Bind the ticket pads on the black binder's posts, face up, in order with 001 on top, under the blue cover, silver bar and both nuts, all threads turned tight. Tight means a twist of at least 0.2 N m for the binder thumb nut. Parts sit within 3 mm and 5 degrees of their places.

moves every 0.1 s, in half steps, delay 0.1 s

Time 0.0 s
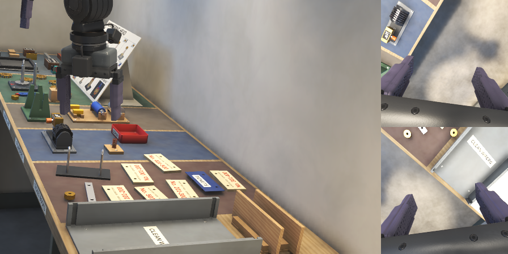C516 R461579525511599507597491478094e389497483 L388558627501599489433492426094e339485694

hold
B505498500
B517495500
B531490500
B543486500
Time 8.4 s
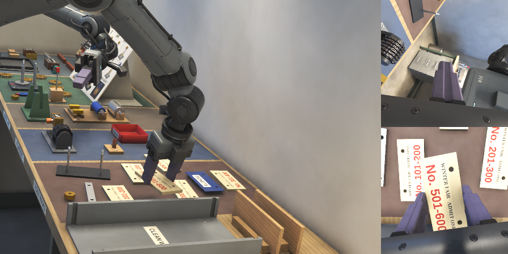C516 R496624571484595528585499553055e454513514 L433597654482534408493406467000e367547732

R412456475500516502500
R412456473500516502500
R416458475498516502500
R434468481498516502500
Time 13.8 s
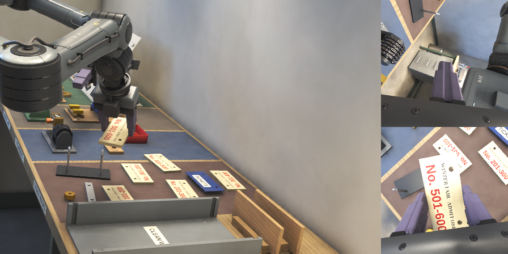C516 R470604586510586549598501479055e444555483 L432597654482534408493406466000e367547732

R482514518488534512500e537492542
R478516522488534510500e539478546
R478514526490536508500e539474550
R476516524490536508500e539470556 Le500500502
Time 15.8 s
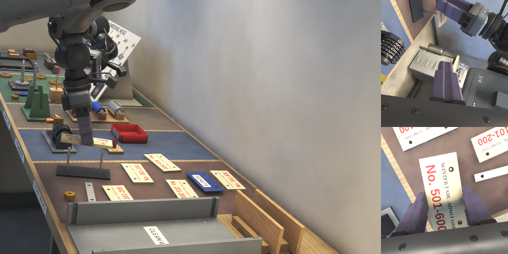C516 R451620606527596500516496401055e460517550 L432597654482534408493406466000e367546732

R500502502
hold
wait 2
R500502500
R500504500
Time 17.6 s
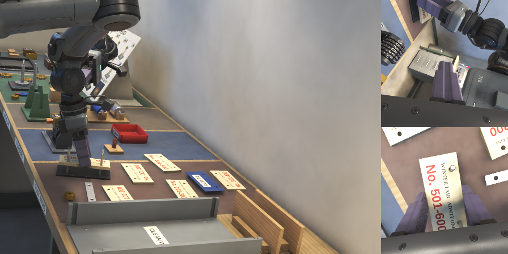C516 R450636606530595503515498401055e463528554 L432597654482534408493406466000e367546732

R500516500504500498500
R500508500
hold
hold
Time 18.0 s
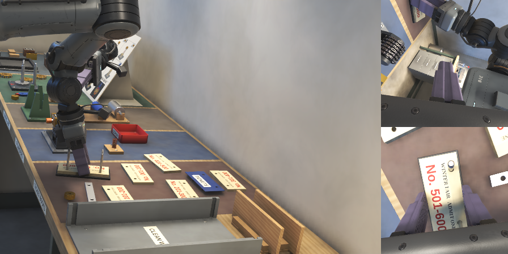C516 R450640606532595505515500401055e464531555 L432597654482534408493406466000e367546732

R500502500500500500511
hold
hold
hold
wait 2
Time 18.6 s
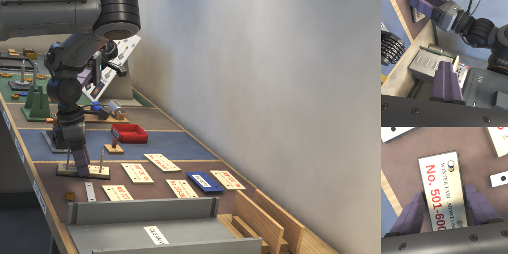C516 R450640606532595505515500401066e464532555 L432597654482534408493406466000e367546732

R500488500e496484502
R500468500
R500444500
R500424500
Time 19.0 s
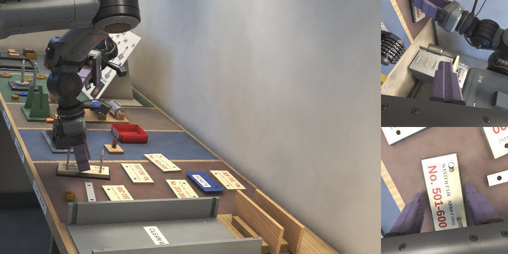C516 R450635606532595505515500401066e463528554 L432597654482534408493406466000e367546732

R512422510500494502500
R534440526500484508500
R555464541500476512500
R569486551502470514500e502504472
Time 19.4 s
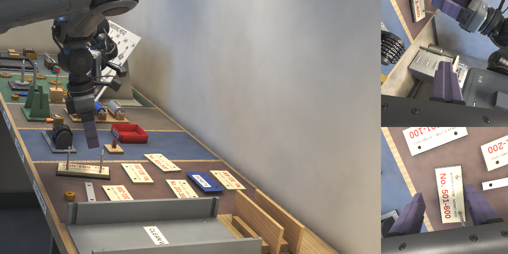C516 R455620610528596508523501403066e461519547 L432597654482534408493406467000e367546732

R575502557504466514500e504510486
R577508557506464514500
R573516557506466512500
R573524557508466512500
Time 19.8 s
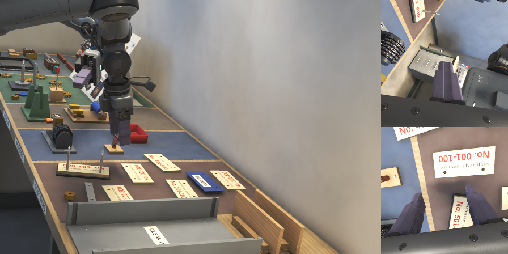C516 R472621622514598516547508412066e462521543 L433597654482534408493406466000e367546732

R571528555508464512500
R571530553510464510500
R569530555512466508500
R567528553512466508500
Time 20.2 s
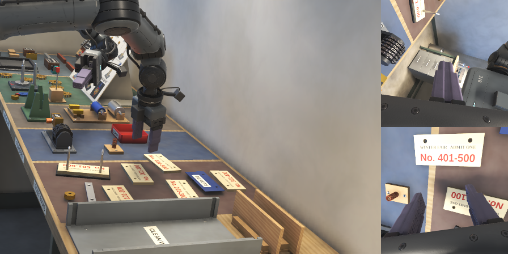C516 R488627635500597525567518428066e464529551 L433597654482534408493406466000e367546732

R555524545514466508500
R538516534516466508500
R522510518516468506500
R508504510516468506500
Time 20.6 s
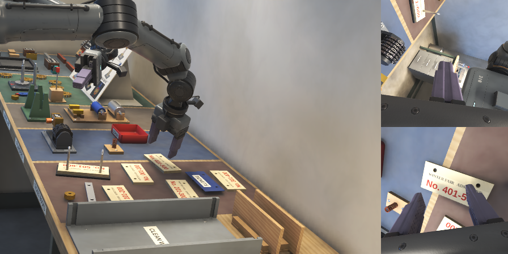C516 R499631644486593533582530451066e463537563 L432597654482534408493406466000e367546732

R500502506516458498500
R498502504518442484500
R500500500518430472500e500492498
R500500498520422466500
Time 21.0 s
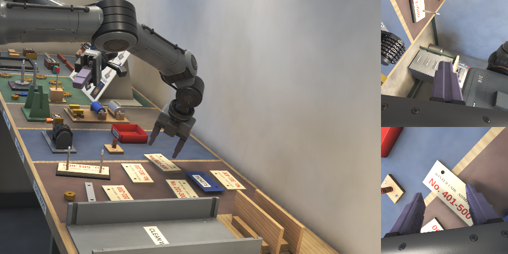C516 R499631645478590538595528489066e463539565 L432597654482534408493406466000e367546732

R500500498520424468500e498498498
R500500500516434474500e500506502
R500500500510452480500
R500498502506474488500
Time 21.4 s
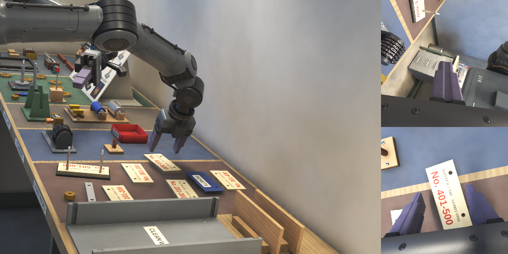C516 R499631645478590538590504542066e463539564 L432597654482534408493406467000e366546732

R500500500502490496500
hold
hold
R500500500500500500500
hold
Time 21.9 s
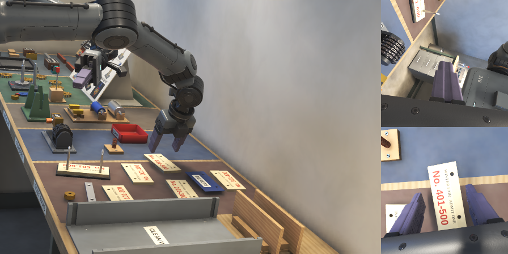C516 R499631645478590537587500550066e463538565 L432597654482534408493406466000e367546732

R500512500
R502530500
R500540500
R500538500
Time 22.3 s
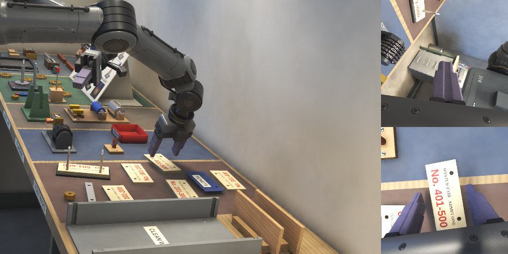C516 R499635645478590537587500550066e463540566 L432597654482534408493406466000e367546732

R500528500
R500516500
R500506500
R500502500
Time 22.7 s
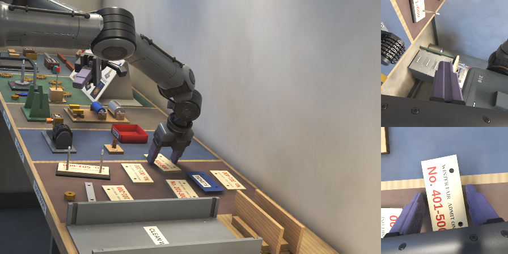C516 R499641645478590537587500550066e463544567 L432597654482534408493406466000e367546732

hold
hold
R500500500502500500460
R500500500502500500460
R500500500500500500460
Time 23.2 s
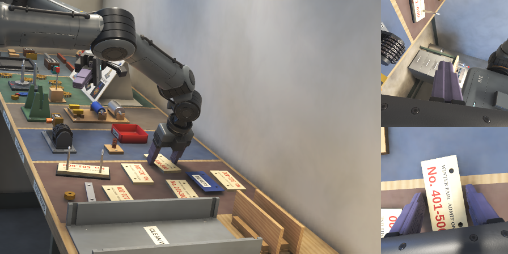C516 R499641645478590538587500550066e463544567 L432597654482534408493406466000e367546732

hold
hold
hold
hold
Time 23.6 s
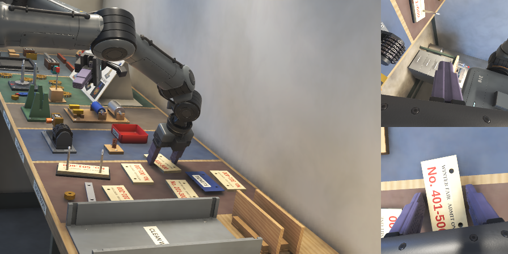C516 R499641645478590538587500550059e463544567 L432597654482534408493406466000e367546732

R500500500500500500460
R500500500500500500490
R500500500500500500490
R500490500500500500490
R498470498
R484456486496504498500
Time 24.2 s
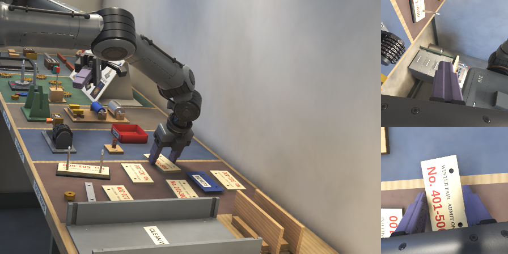C516 R499640645478590538587500550055e463544566 L432597654482534408493406466000e367546732

R460450469492514496500e509446438
R441452455488522494500
R435454451484528492500
R435456451484532490500
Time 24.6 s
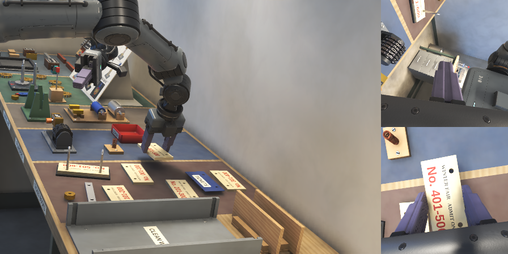C516 R491630639485593535591499541055e464533554 L433597654482534408493406467000e367546732

R435458449486532490500
R433464447486532490500
R429472447486532488500
R427484445488534488500
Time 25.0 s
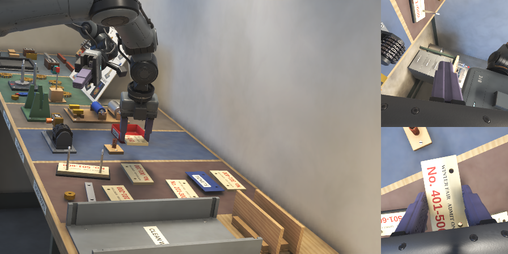C516 R477621627501597526598495517055e463522542 L433597654482534408493406467000e367546732

R425496443490534488500e490472490
R427502443492534486500
R429504447492534486500
R441506455494534484500
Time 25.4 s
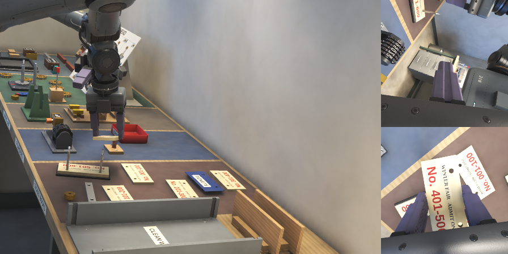C516 R460619615517597517598484492055e460516539 L432597654482534408493406467000e367546732

R462510468496532484500
R480510482496532484500
R494506490498534482500
R498502494506544486500e487492558
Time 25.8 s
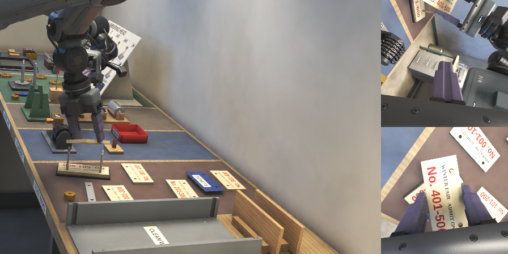C516 R451620607532595507591472469055e459514549 L432597654482534408493406467000e367546732

R500500496518560496500
R500500498528576502500
R500500500534586502500e500498504
R500500502534582502500e490482508
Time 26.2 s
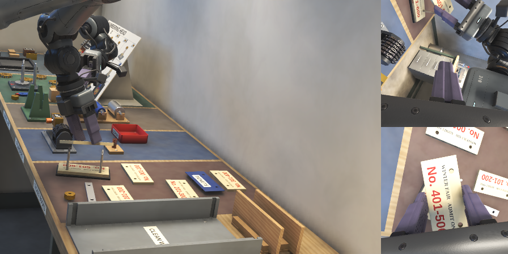C516 R451621606538592502566474430055e458514556 L432597654482534408493406466000e367546732

R500500500530570502500
R500500498522550502500
R500500500512528500500
R500500500504512500500
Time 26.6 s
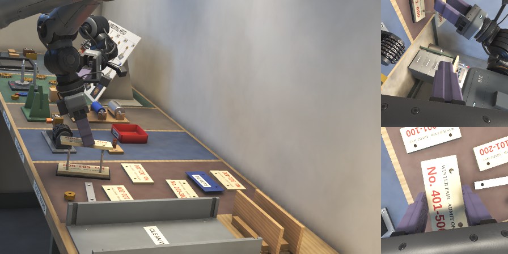C516 R451621606538592503519495402055e458513557 L432597654482534408493406467000e367546732

hold
hold
R502500500500500500500
R502504502500502500500e498496504
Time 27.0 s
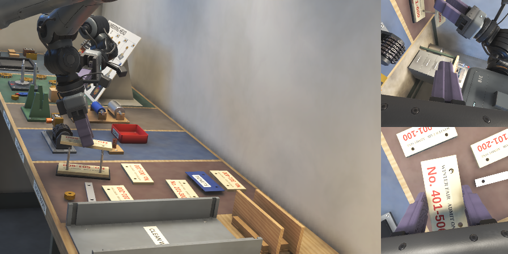C516 R451621606539592502516496401055e458513557 L432597654482534408493406466000e367546732

R500508502
R500510500
R500512500
R500514500
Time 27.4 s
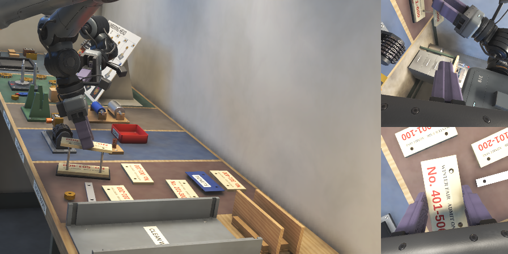C516 R451623606539592502515496401055e457513558 L432597654482534408493406466000e367546732

R500518502
R500524502
R500534500504500498500
R500542500506500496500
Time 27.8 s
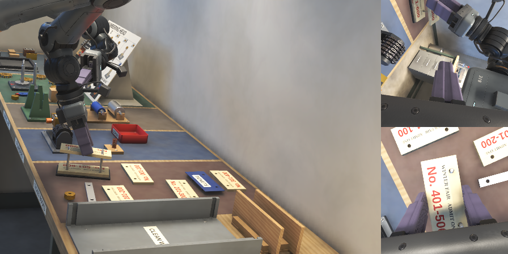C516 R451627607539592502515496401055e458517560 L432597654482534408493406466000e367546732

R500544500506500494500
R500540498506500494500
R500528498
R500514498502500498500
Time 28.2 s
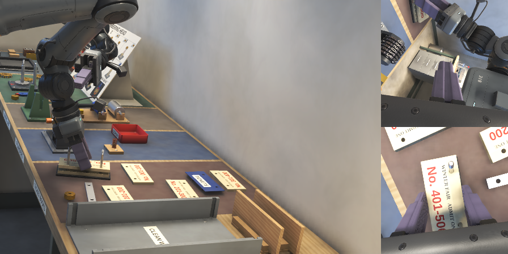C516 R451637606542590506515500401055e460524563 L432597654482534408493406466000e367546732

R500504500
hold
hold
R498502500500500500511
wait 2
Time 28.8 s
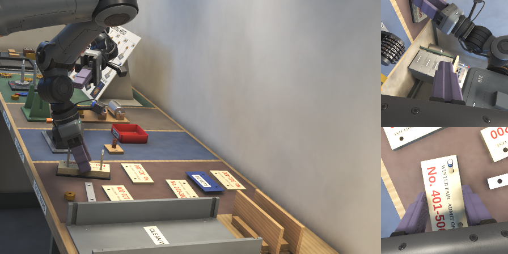C516 R451637606543590507515500401055e461526564 L433597654482534408493406466000e367546732

hold
hold
hold
R500494500
R500486500
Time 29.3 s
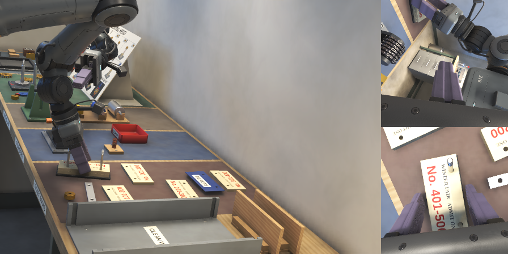C516 R451638606543590507515500401066e461526564 L432597654482534408493406466000e367546732

R502476500e496476492
R502466500e494468488
R500458500e492464486
R500450500
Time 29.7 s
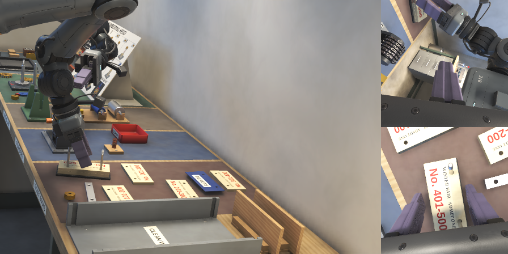C516 R451633606543590507515500401066e460521562 L433597654482534408493406466000e367546732

R504448500500506502500
R512450498502514506500
R526462498502524506500
R544482497502530506500
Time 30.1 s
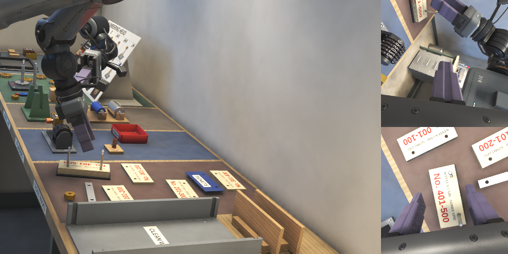C516 R452621606541591505510501400066e458513556 L432597654482534408493406466000e367546732

R552496497502532508500
R554502495502534508500
R556502495500534506500
R554502497500534506500e502504500
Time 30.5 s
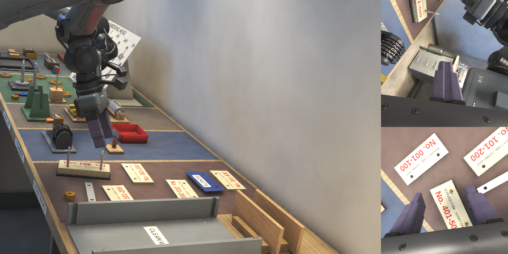C516 R463619605537593497485503401066e459514551 L433597654482534408493406467000e367546732

R554500499500534504500
R554500497500534502500
R554504497500534502500
R554510497500534502500
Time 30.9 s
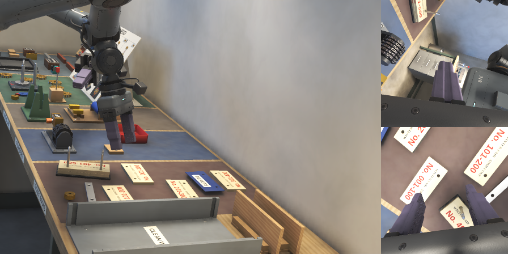C516 R475619605531594488459502409066e460516551 L432597654482534408493406466000e367546732

R550518497498534502500
R546524497498534500500
R540528497498534498500
R534528496496534498500e498520536
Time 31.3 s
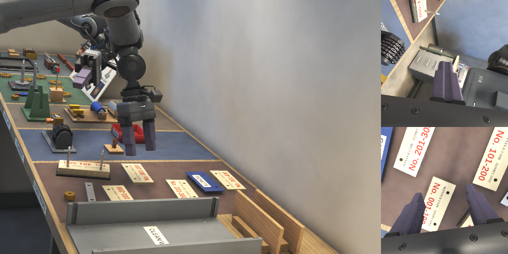C516 R487623604525595479437500423066e461521556 L433597654482534408493406466000e367546732

R526522498496534498500e493510544
R518514498496534498500e493510540
R512510498496534496500
R508506498494534496500
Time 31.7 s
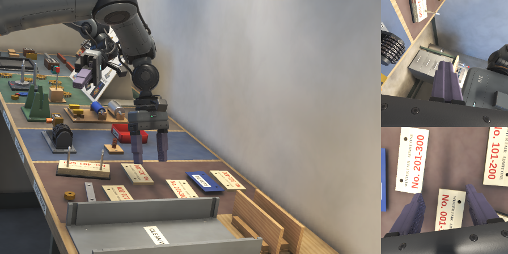C516 R493628604519594471418499442066e460525564 L432597654482534408493406466000e367546732

R502504498494530496500e492512532
R502502498496524496500e490500528
R502500498498516496500
hold
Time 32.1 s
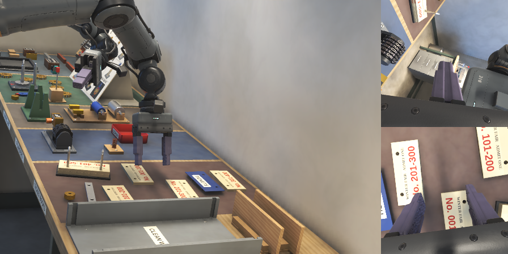C516 R494629603514592463407500463066e459528571 L432597654482534408493406466000e367546732

hold
hold
B508500500
B521500500
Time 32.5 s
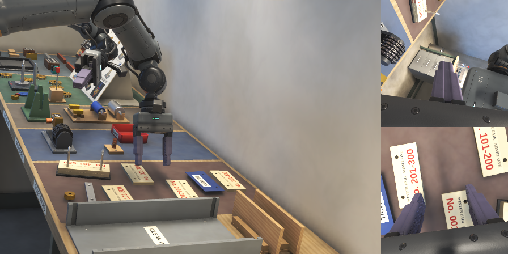C516 R494629603514591462406500465066e459528571 L432597654482534408493406466000e367546732

B536500500
B547500500
B555500500
B557500500
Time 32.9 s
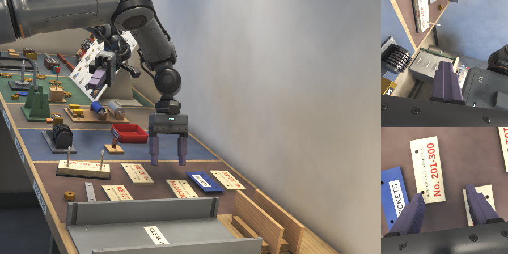C516 R507629608514592462406501465066e472528577 L445597660482534408493406467000e380546738

B556500500
B550500499
B541500499
B528500500
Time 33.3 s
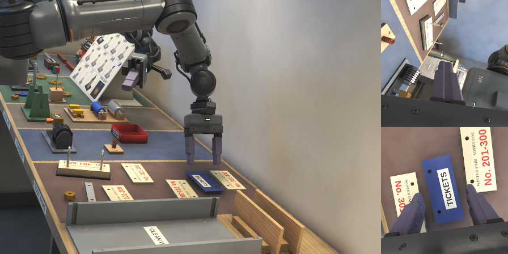C516 R530629618515592462406501465066e494528587 L469597670482534408493406466000e402546748

B513500501
hold
hold
hold
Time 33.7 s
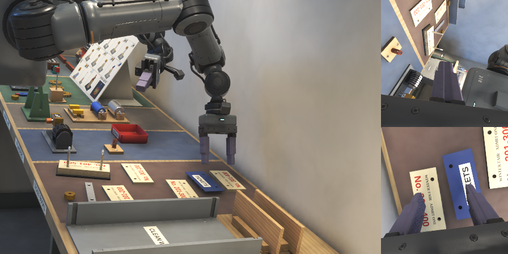C516 R537629622514592462406500465066e501528590 L475597673482534408493406466000e410546751

hold
hold
hold
R514508508
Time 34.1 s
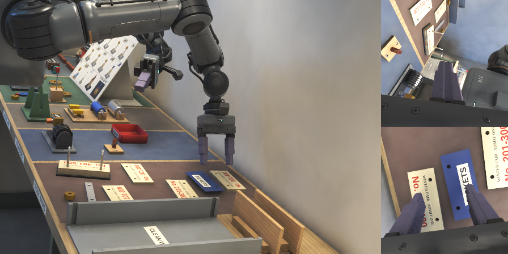C516 R536629621514592462406500465066e501528590 L475597673482534408493406466000e409546751

R532516516
R542524521
R546528521
R530530516
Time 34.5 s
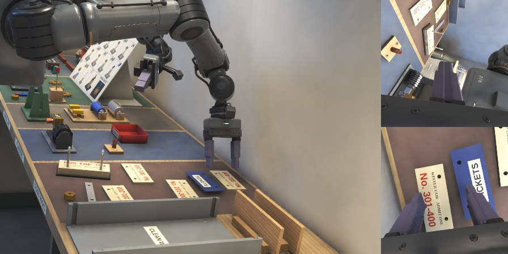C516 R542632624514592462406500465066e500533595 L475597673482534408493406466000e409546751

R512530506498500500500
R502528500
R500522500
R500514500
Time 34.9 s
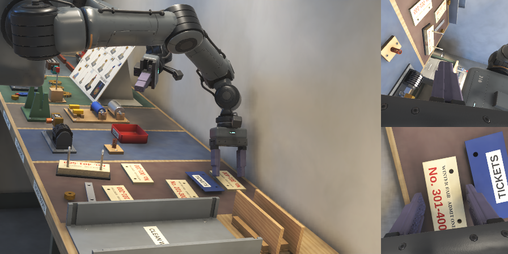C516 R546639626514591461406499465066e498541601 L475597673482534408493406466000e409546751

R500508500
R500504500
hold
hold
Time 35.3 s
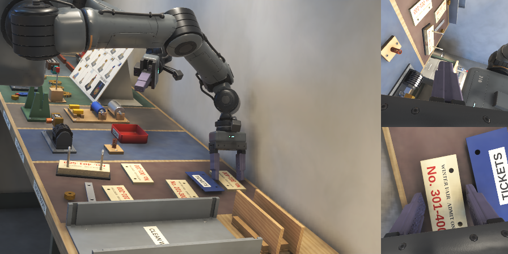C516 R546641626514591461406500465066e498542601 L475597673482534408493406466000e409546751

R500500500500500500460
R500500500500500500460
R500500500500500500460
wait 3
R500500500500500500460
R500500500500500500490
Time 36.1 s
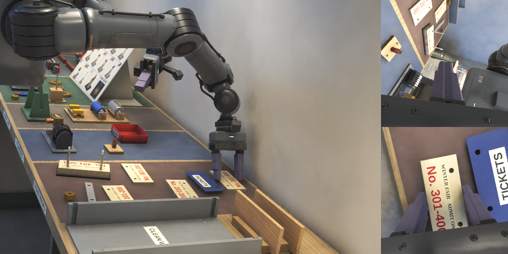C516 R546641626514591461406500465055e498542601 L475597673482534408493406466000e409546751

R500498500500500500490
R500482500500500500490
R498464500
R490450496
R480444488
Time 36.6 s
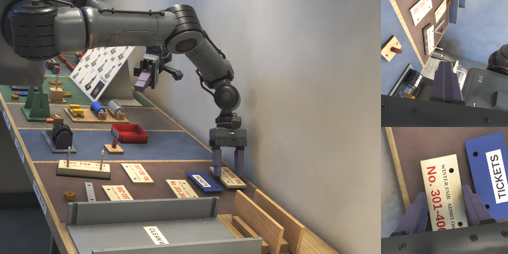C516 R546637626514591462406500465055e499539600 L475597673482534408493406466000e409546751

R476456488
R480476490e502470482
R486490494e500482490
R494494498e500492494
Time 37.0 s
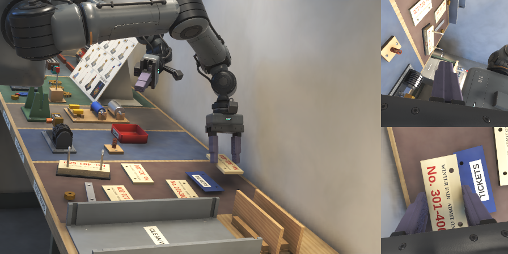C516 R542628624514591462406500465055e500530594 L475597673482534408493406467000e409546751

Re500496498
R500500500
hold
hold
